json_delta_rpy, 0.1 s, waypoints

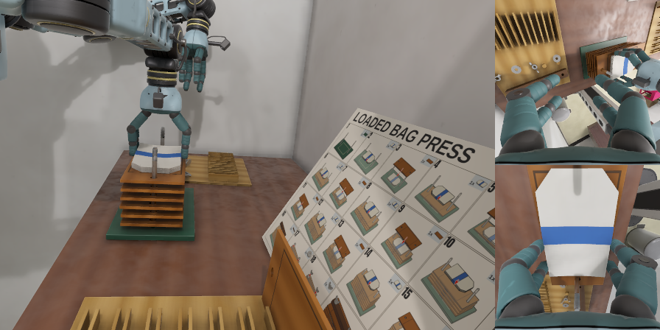R 404 132 135, 0 0 -100, -100 -8 0, 88, tips 19 -52 131, 19 52 131, -19 52 131, -19 -53 131. L 448 357 265, -4 -37 -93, -10 -92 37, 49, tips 19 33 131, 19 -33 131, -19 -33 131, -19 33 131. Base. Camera 517 -639 333, 10 96 -27, 99 -7 10

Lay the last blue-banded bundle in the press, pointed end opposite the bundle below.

{"right": {"position": {"x": -0.5, "y": -0.2, "z": -8.9}, "grip": 0.66, "thumb": {"thumb_x": 0.0, "thumb_y": 3.8, "thumb_z": 0.3}, "index": {"index_x": 0.0, "index_y": -8.6, "index_z": 0.8}, "middle": {"middle_x": 0.0, "middle_y": -8.2, "middle_z": 0.6}, "ring": {"ring_x": 0.0, "ring_y": 9.0, "ring_z": 0.9}}, "left": {"position": {"x": -0.1, "y": 0.0, "z": 0.0}, "rotation": {"roll": -0.7, "pitch": 0.0, "yaw": 0.2}, "thumb": {"thumb_x": 0.0, "thumb_y": 0.6, "thumb_z": -0.1}, "index": {"index_x": 0.0, "index_y": -0.6, "index_z": -0.1}, "ring": {"ring_x": 0.0, "ring_y": 0.8, "ring_z": -0.1}}, "base": {"forward": 0.3, "left": 0.4, "turn_left": 0.0}}
